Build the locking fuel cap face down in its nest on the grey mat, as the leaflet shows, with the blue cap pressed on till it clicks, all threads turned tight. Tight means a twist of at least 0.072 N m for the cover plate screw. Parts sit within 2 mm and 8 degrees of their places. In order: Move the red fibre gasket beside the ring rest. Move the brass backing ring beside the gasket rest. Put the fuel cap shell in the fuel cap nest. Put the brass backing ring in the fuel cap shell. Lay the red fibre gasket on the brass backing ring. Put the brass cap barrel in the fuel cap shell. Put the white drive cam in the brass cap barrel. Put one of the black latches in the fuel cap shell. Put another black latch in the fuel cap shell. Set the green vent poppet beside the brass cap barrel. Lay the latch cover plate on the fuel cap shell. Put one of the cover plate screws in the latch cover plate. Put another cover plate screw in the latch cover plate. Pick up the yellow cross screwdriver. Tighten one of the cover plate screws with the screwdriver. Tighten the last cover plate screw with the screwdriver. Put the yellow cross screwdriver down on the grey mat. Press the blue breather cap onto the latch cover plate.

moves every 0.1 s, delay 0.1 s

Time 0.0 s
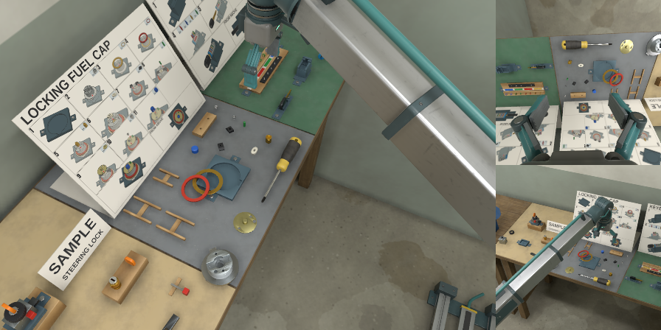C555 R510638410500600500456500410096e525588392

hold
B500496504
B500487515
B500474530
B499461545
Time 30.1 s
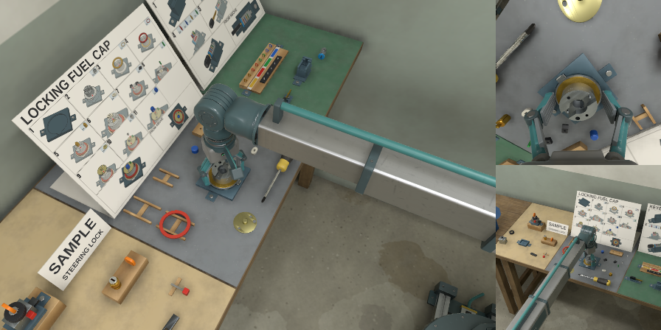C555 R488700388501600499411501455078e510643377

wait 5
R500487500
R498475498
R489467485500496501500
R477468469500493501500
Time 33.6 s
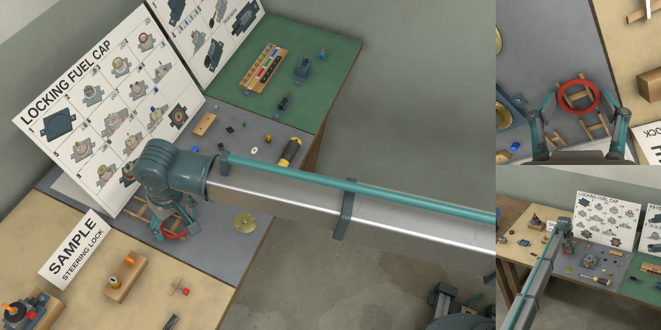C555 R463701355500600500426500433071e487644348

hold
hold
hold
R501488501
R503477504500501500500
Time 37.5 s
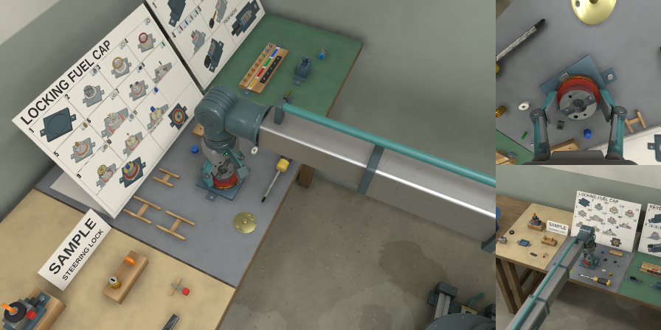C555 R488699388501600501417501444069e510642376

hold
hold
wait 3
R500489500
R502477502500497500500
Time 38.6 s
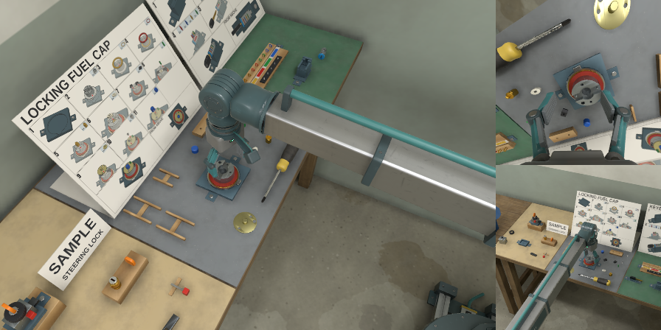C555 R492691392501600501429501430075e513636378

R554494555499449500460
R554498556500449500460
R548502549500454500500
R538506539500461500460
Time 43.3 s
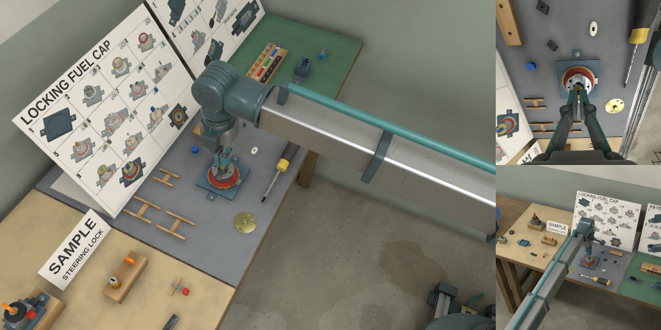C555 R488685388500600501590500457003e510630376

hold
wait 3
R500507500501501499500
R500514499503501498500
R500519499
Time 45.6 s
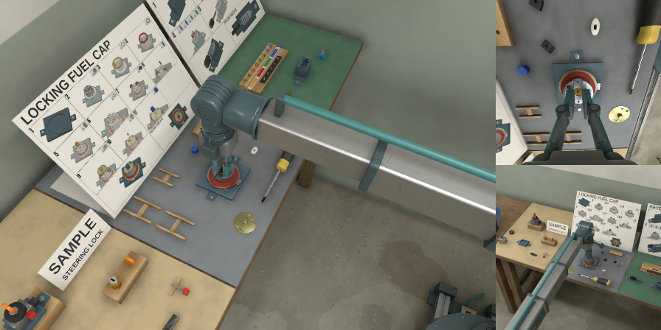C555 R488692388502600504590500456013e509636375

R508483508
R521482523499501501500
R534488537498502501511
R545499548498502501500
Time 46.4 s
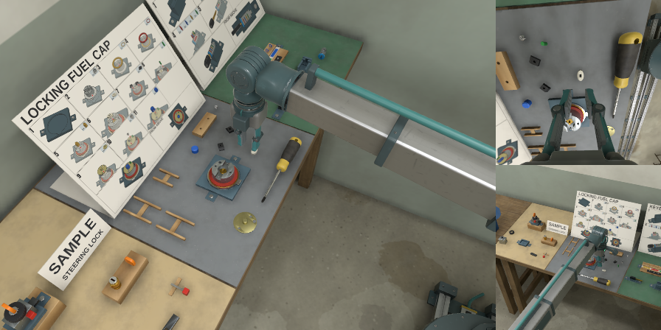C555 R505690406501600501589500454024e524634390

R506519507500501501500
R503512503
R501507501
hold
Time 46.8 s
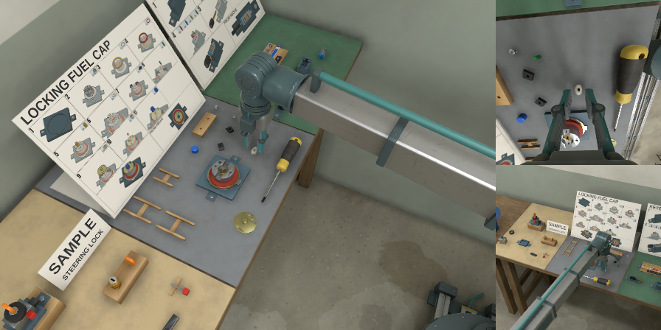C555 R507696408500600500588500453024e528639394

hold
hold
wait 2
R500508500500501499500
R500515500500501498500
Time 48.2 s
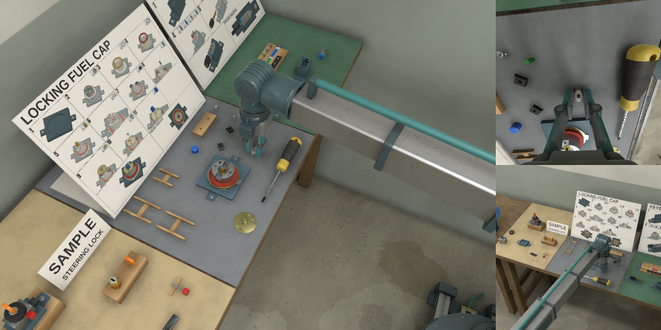C555 R507701408501600500588499452013e527644394

hold
hold
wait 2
R500489500
R498477498500499500500
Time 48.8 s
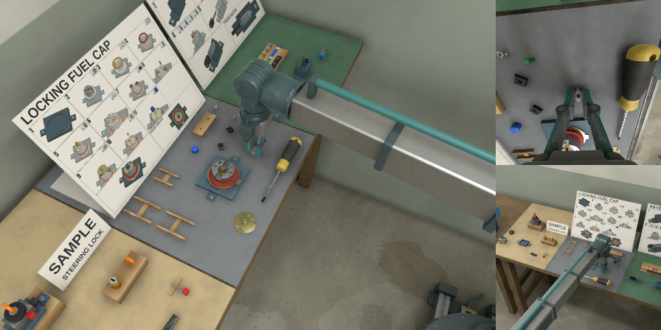C555 R507701408501600500588499452012e527644394

R490463489500498500500
R480456478500497500500
R467464465500497500500
R458477456500496500500
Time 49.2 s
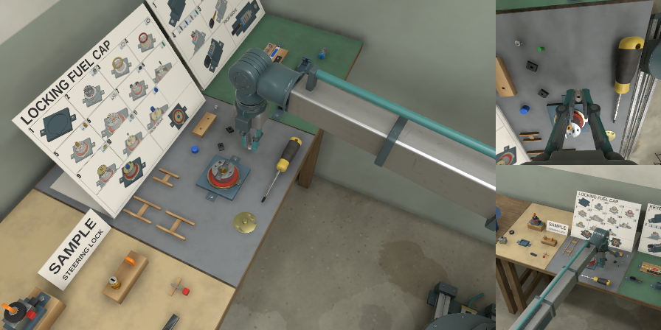C555 R504690405501600501589499454012e525636392

R459489456
R464496462
R475499472
R484500482500499500500
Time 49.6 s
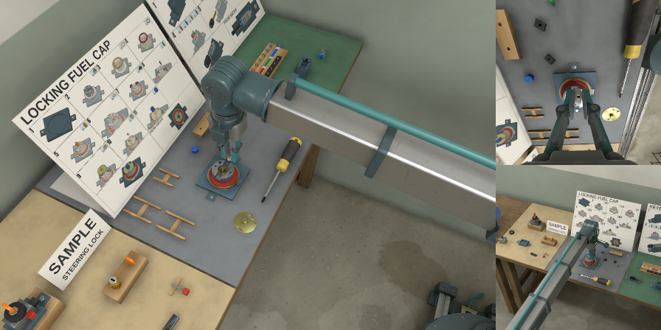C555 R492686392502600501590499457012e514631381

R490500489
hold
hold
R499500499
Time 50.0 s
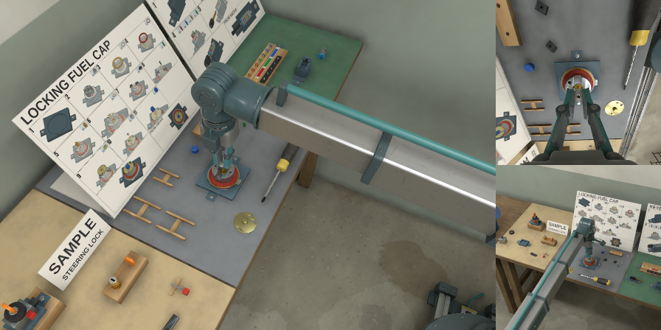C555 R488686388502600501590499457012e510631377

hold
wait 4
R500508500
R500516500500499500500
R500519500
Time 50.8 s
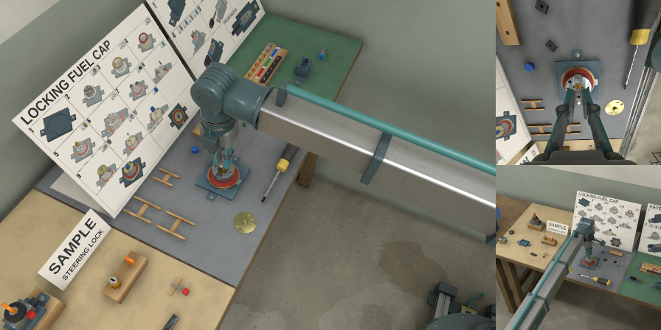C555 R488686388501600501590499457012e510631376

R500516500
R500510500
hold
hold
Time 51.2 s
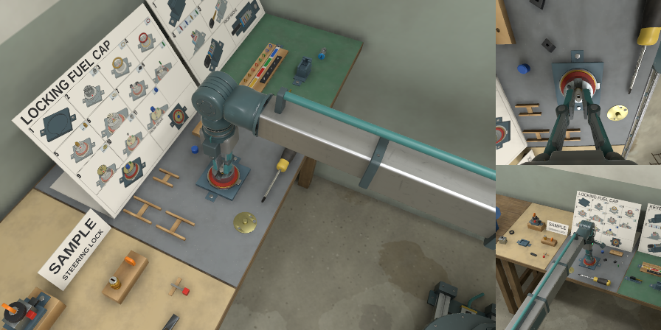C555 R488692388502600501591499458012e510635376

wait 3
R500500500500500500510
R500500500500500500506
hold
hold
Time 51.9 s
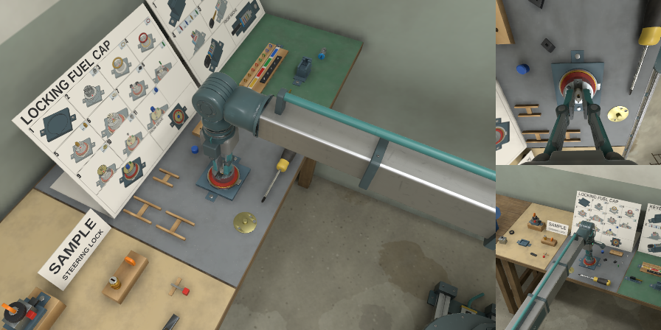C555 R488692388501600501591499458013e510636376

hold
hold
R500492503500494500500
R499484509500488500500
R497482527500478500500
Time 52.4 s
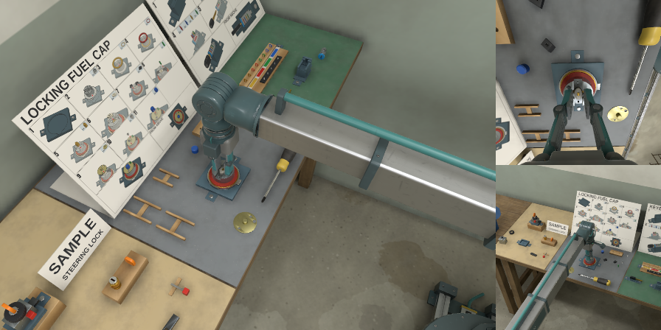C555 R488692388501600501591499459019e510636376

R495488545500469501505
R493499559499461501500
R493510561499458501500
R495519547499462500500
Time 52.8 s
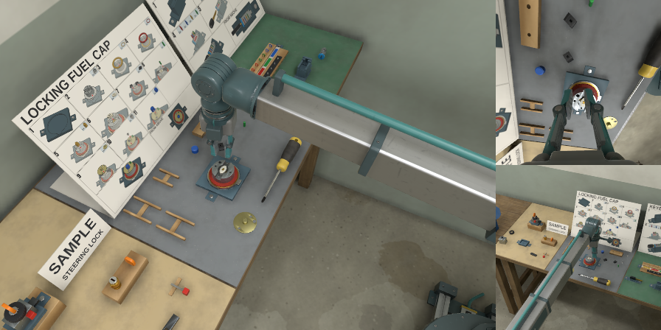C555 R487688399500600501599500486023e508632386

R497524530500469500500
R499522515500479500500
R499517506500487500500
R500511502500493500500
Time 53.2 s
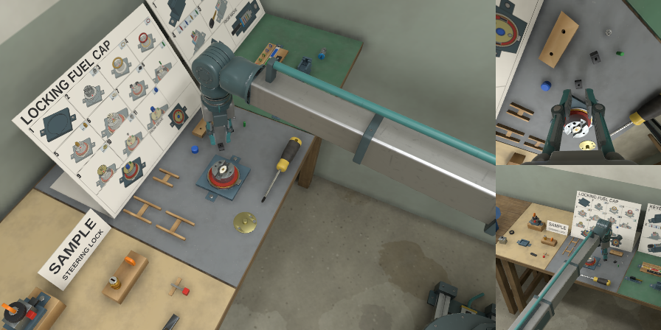C555 R485694411500600500597500523024e507637398

R500506500500496500500
hold
hold
R500501500
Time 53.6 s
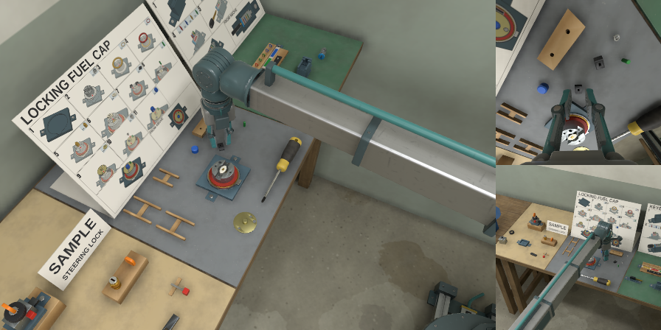C555 R485697412500600500596500529024e507640398

hold
hold
R500508500
R500515500501500499500
R500515500
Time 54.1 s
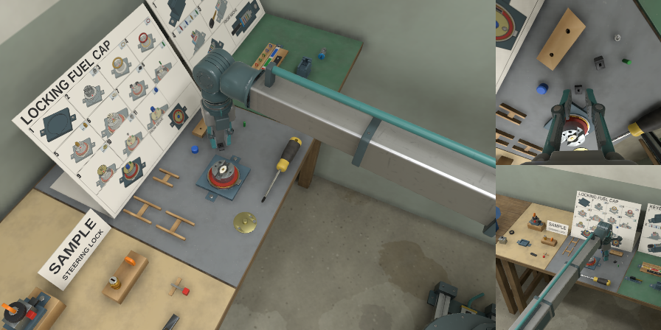C555 R486698412500600500596500529024e507640398

hold
R500504500
hold
R500501500500500500484
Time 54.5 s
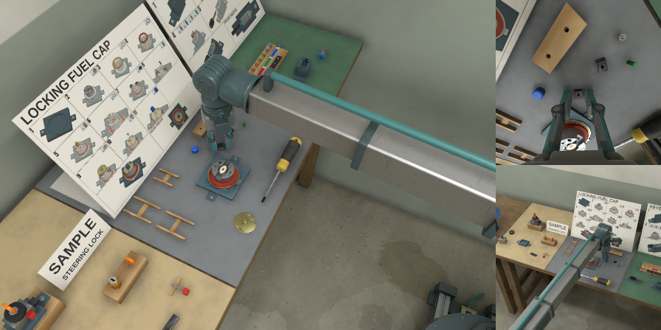C555 R485701412501600501596499529024e506644398

R500500500
hold
hold
hold
hold
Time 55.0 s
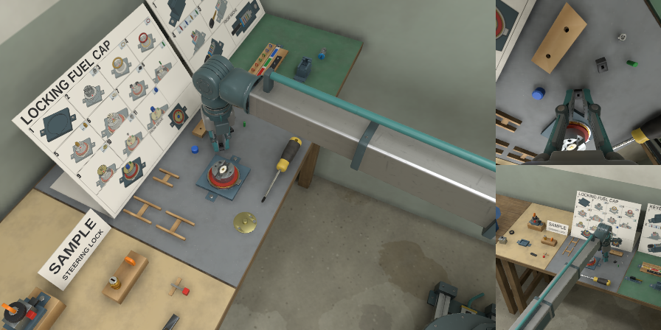C555 R485701412501600501596499529013e506644398

hold
hold
R500489500500503500500
R500478497500508500500
R500467484500521500500
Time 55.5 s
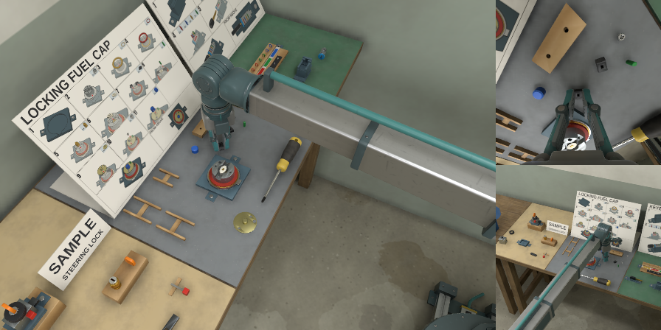C555 R485700412501600501596499528013e506643398

R500464467500535500500
R500472448500543500500
R500483437500545500500
R501494439500539500500
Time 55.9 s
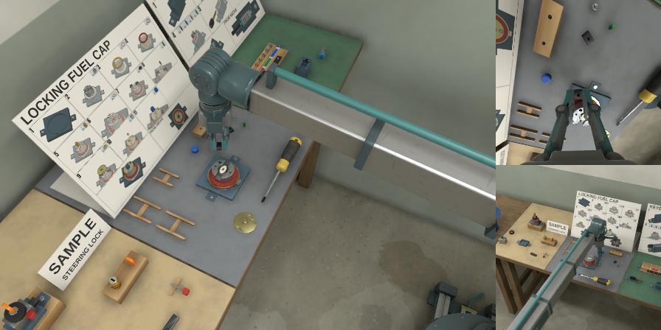C555 R485690401501600501600499494013e506634391

R500499448500531500500
R500500463499522500500
R500500476499514500500
R500500486499508500500
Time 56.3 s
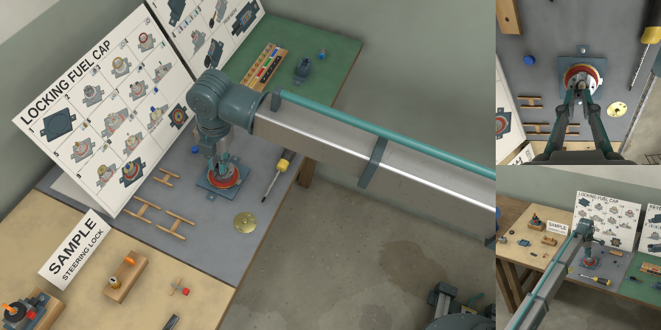C555 R486689386501600500592499461013e507633376

R500500492
R500500496500502500500
hold
hold
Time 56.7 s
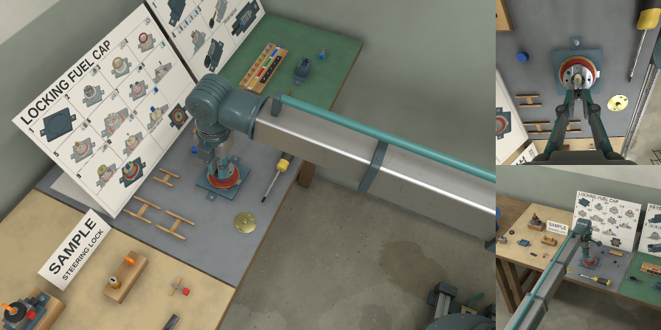C555 R486689383501600500590499457013e508633373

hold
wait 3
R500506501499501500500
R500511501
R500511501
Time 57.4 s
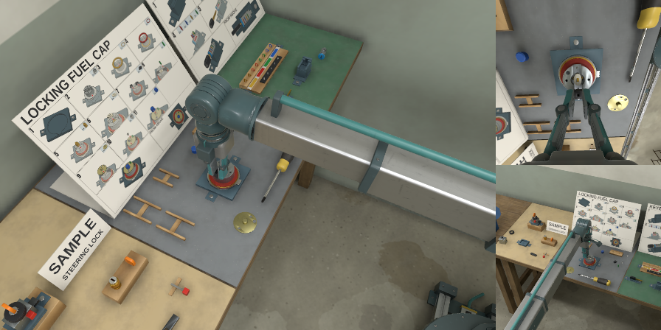C555 R486690383501600499590499456013e508633372

hold
hold
hold
hold
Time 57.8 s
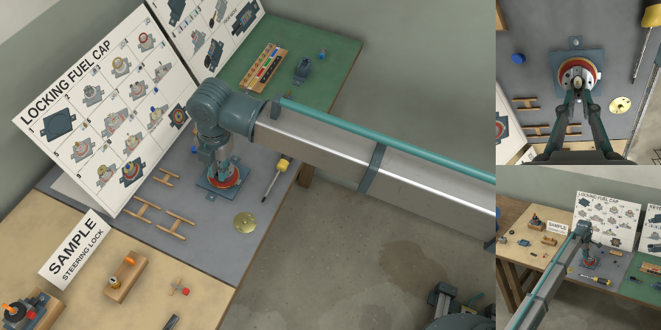C555 R486692383501600499590498456013e508636373

hold
R500500500500500500510
R500500500500500500506
hold
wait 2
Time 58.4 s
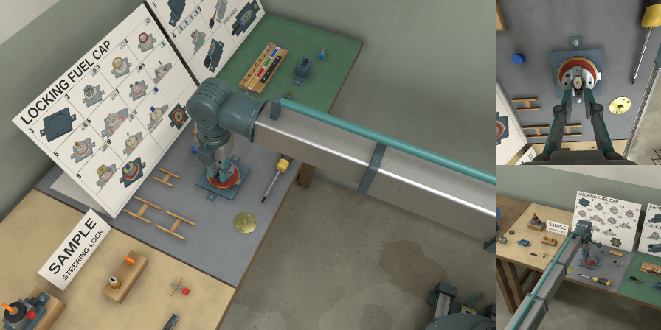C555 R486692383501600499590498456019e508636373

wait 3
R501491505500493500500
R501483513500486500500
R504482533500475500500
R506488553500466501504
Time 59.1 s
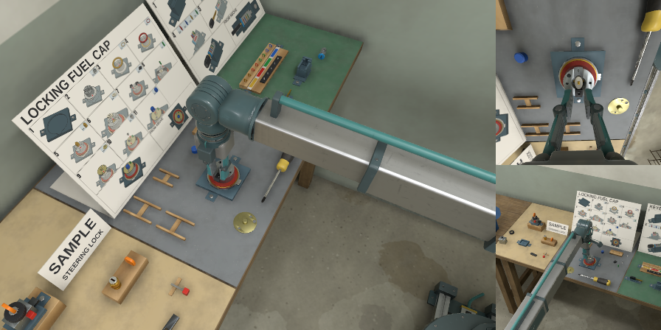C555 R486690384501600499592498461019e508634374

R508495570500460501500
R509499579500457501500
R510502581501455501500
R510506579501454501500
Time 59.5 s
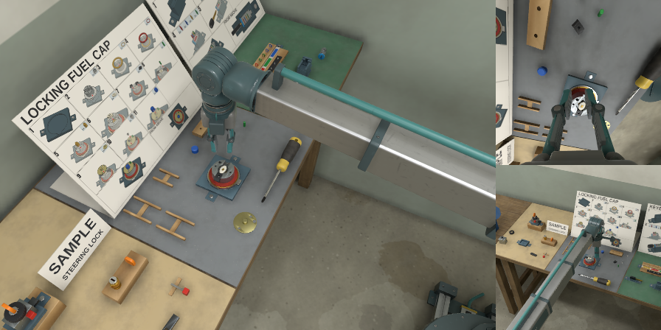C555 R488687403501600499600499498023e509631391

R508515563501457501500
R506524544500463500500
R503526523500473500500
R501522511500482500500
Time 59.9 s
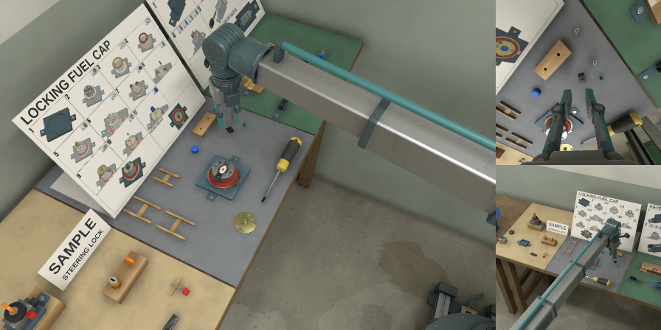C555 R490691424500600500590500543023e511634410

R500514504
R500508501
hold
hold
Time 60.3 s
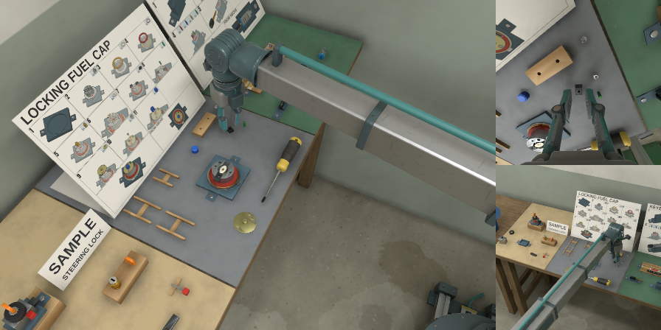C555 R490696427500600499583500556023e511640412

hold
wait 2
R501508500
R501515500501501501500
R501515500
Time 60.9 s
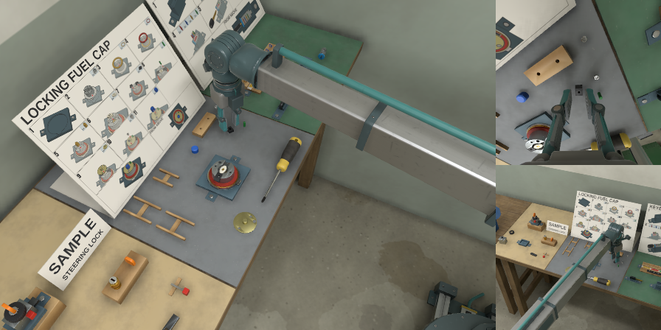C555 R490697426500600500582500557023e511640412

R500510500
R500504500
hold
R500501500500500500484
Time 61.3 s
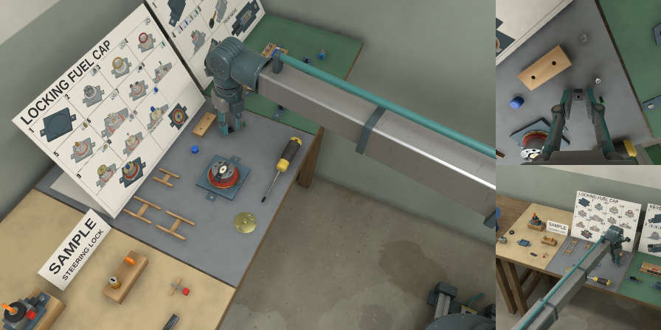C555 R491701426499600500583500556023e511644412

R500500500
hold
hold
hold
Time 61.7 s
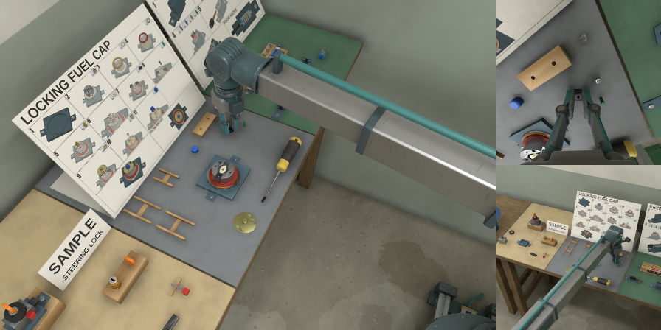C555 R491701426499600500583500556013e511644412

hold
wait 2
R500487500500502500500
R500475498500506500500
R500465483500524500500
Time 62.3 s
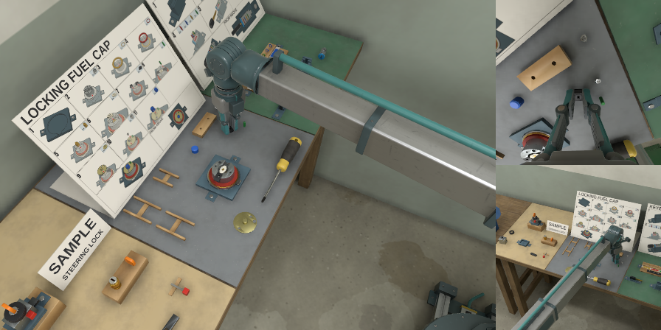C555 R491701426499600500583500556013e511643412

R500465464500544500500
R500474443500558500500
R500486429500562500500
R500495429500557500500
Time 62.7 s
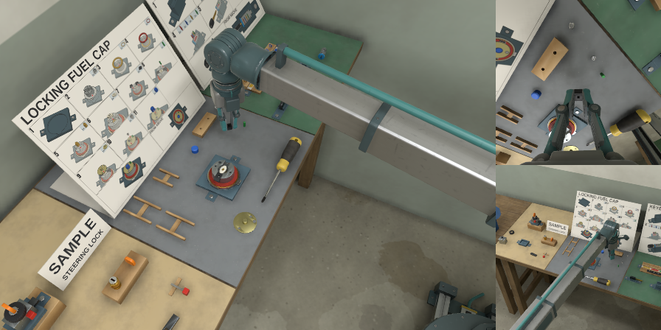C555 R491690418499600501597501523013e512634404

R499499437500549500500
R500500454500536500500
R500500470500525500500
R500500482499514500500
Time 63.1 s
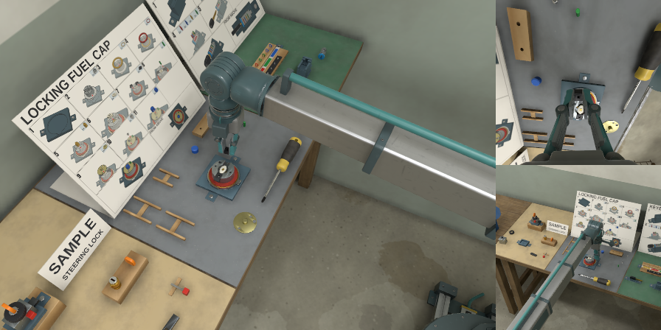C555 R491689398500600502595501468013e513633385

R500500490499508500500
hold
hold
hold
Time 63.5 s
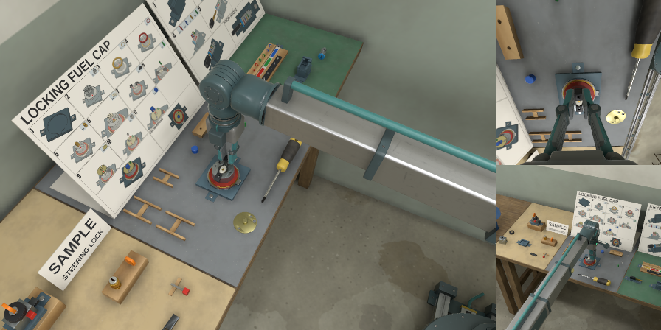C555 R491689393500600501590500456013e513633381

hold
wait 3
R500506500502501501500
R500511500503501501500
R500511499503501501500
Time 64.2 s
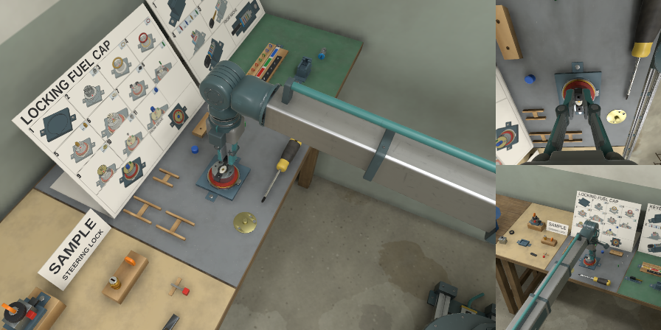C555 R491690393500600501589501455013e513633381

hold
hold
R500501500501500500500
hold
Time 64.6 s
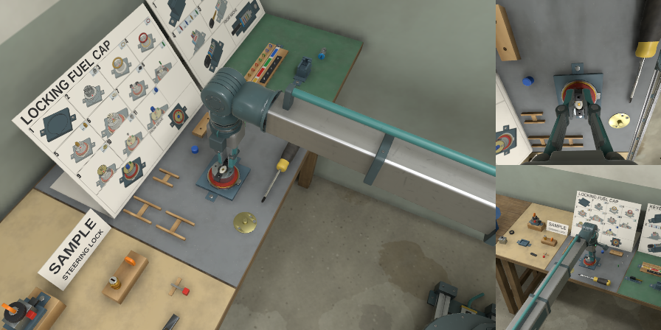C555 R491692393499600504589502455013e513636379

hold
R500500500500500500510
R500500500500500500506
hold
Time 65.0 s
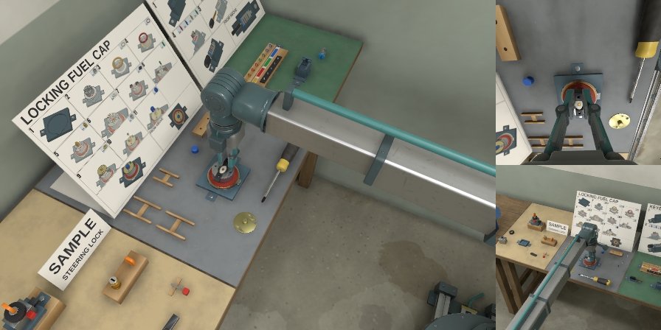C555 R491692393499600504589503455014e513636379

hold
hold
hold
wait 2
R501491506500501500500
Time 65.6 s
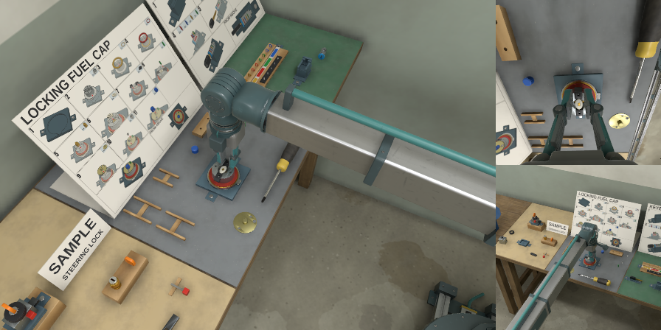C555 R491692393499600504589503455019e513636379

R504482515499502500500
R509482537499503500500
R515488558498504500496
R520495575498505500500
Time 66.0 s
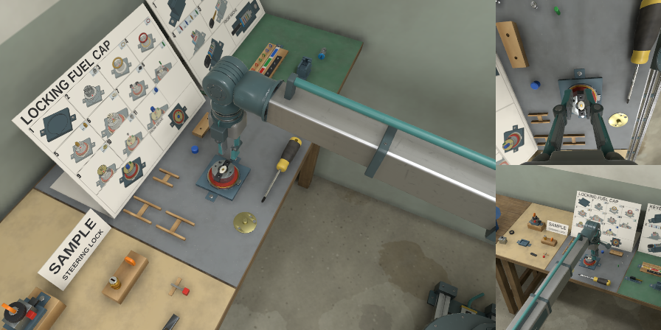C555 R492688399499600504588502453019e514632383

R522500581498506500500
R520507573498506499500
R516515559498505499500
R510520539499504500500
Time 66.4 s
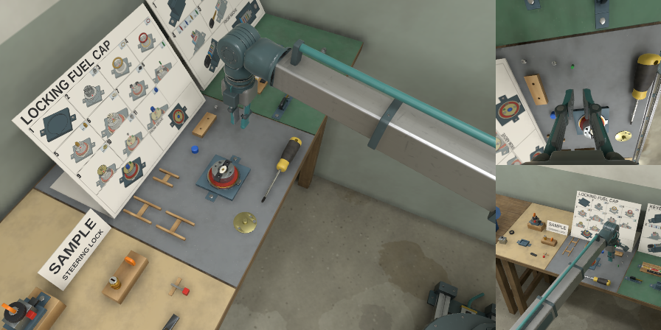C555 R498688423500600501585501448015e518632405

R506519522
R503514509500502500500
R502509503
hold
